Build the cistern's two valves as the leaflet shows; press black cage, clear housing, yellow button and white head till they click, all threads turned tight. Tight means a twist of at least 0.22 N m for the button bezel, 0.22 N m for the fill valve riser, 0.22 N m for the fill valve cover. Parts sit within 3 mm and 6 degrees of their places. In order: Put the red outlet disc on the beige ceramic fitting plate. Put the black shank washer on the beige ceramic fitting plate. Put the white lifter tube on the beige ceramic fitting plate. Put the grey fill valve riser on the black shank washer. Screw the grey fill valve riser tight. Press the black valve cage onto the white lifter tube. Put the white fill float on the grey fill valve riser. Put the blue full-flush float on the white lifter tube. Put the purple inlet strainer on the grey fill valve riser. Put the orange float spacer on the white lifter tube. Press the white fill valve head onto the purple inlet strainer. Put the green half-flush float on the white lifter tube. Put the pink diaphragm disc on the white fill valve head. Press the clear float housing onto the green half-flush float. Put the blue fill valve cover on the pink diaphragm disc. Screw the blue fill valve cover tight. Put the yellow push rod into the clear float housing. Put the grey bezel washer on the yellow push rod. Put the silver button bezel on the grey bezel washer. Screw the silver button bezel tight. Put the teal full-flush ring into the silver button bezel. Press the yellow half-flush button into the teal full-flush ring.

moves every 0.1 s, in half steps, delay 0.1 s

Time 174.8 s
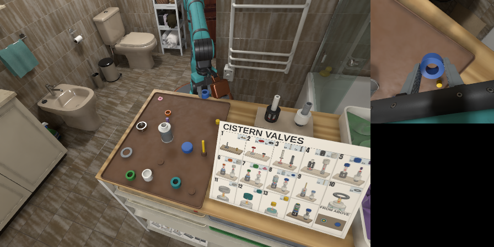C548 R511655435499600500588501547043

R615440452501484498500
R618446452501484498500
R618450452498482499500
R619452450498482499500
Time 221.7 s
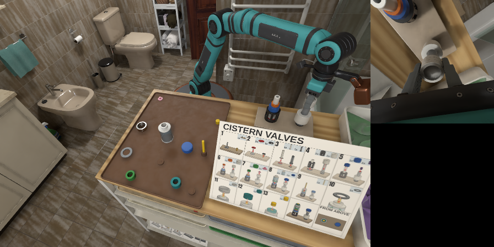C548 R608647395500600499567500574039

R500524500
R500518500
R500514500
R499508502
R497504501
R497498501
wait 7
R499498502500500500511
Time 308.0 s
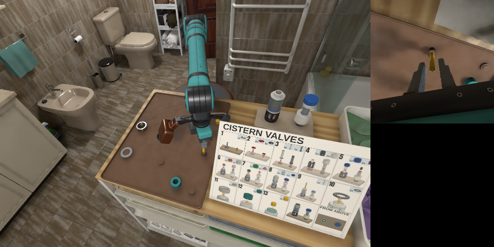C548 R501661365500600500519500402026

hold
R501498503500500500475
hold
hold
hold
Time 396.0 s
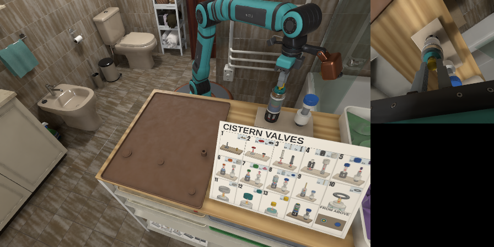C548 R580627406500600500567500575018

R496496502
hold
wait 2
R498500503
R498504503
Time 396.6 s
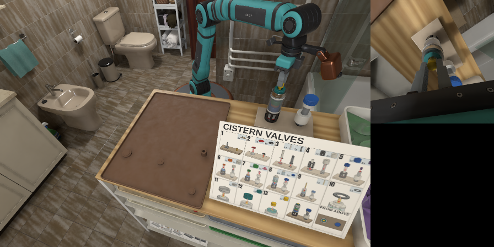C548 R580627406500600500567500575018

R498504503
R499504502
R499502502
R499502502
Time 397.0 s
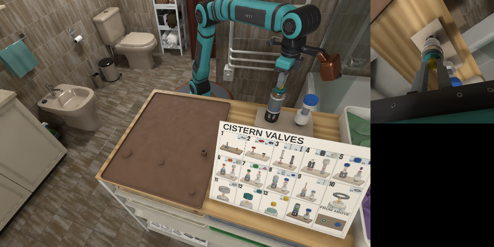C548 R580628406500600500567500575018

R496502502
R496500502
hold
hold
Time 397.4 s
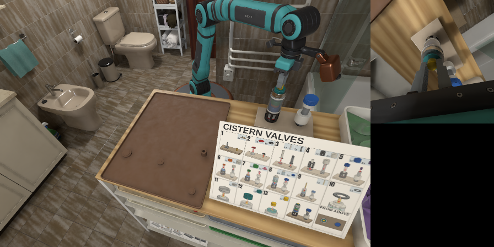C548 R580629406500600500567500575018

R497498501
hold
R497500501
R496502502
R496504502
R496504502
hold
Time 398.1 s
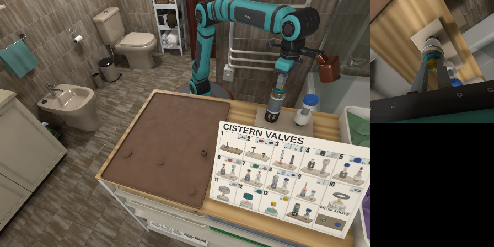C548 R580630406500600500567500575018

R499500502
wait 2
R499504502
R499510502
R501516503
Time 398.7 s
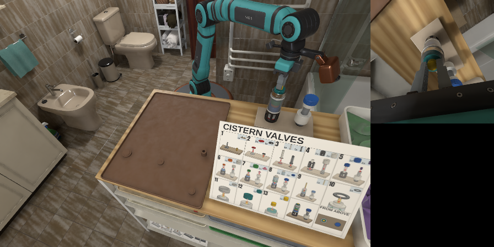C548 R580631406500600500567500575018

R499514502
hold
hold
R500508500
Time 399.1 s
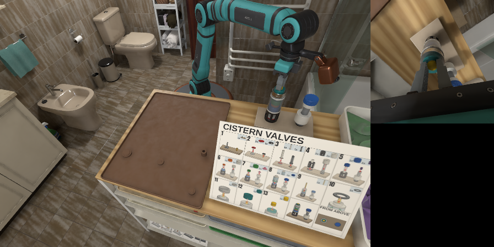C548 R580631406500600500567501575018

R500504500
R499502502
R499500502
hold
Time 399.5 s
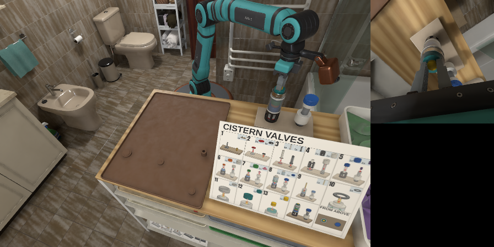C548 R580631406500600500567500575018

hold
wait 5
R496500502
hold
hold
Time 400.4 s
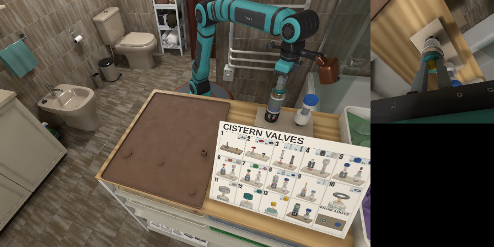C548 R580631406500600500567500575018

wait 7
R498500503
hold
hold
hold
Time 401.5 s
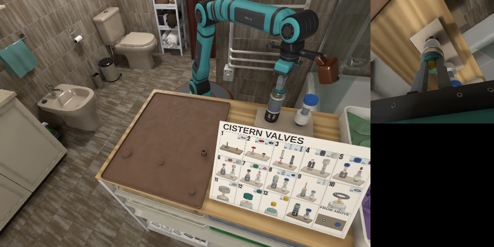C548 R580631407500600500567500575018

hold
hold
hold
hold
R499498502
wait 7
R498498503500500500512
hold
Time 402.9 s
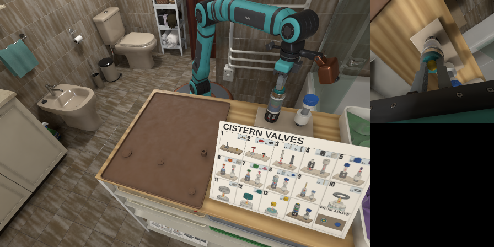C548 R580631407499600500567500575030

hold
R497496501
R497496501
hold
hold
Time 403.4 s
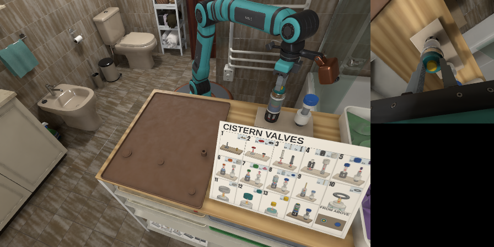C548 R580631407499600500567500575030

R496488502
R494476506
R490454517
R484434530
R476416548
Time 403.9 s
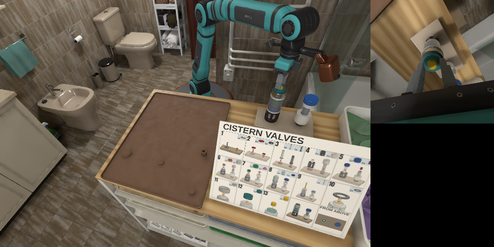C548 R579627408499600500567500575030

R470408559501500498540
R467418562501500498540
R470434559501500498536
R477460547500500500500
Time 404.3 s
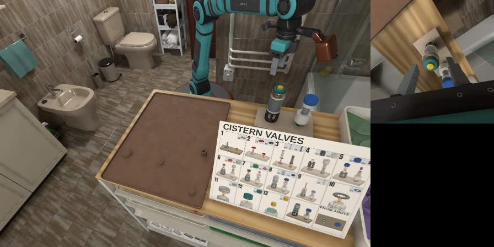C548 R575613417500600500567500575070

R485480533
R490492520
hold
hold
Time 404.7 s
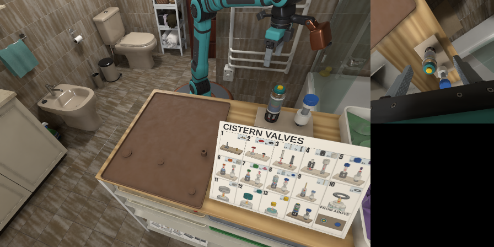C548 R572609422500600500567500575080

hold
hold
hold
hold
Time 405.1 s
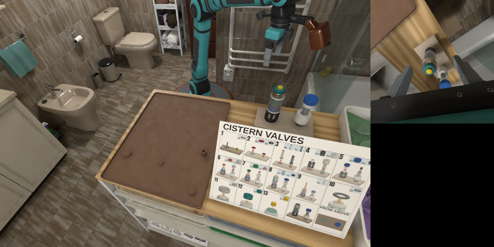C548 R572609422500600500567500575080

hold
hold
hold
hold
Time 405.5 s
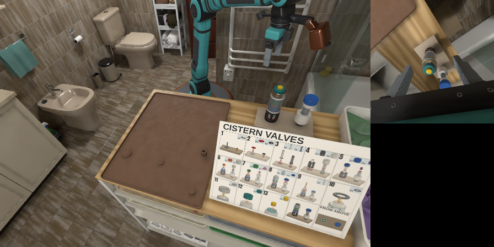C548 R572609422500600500567500575080

done
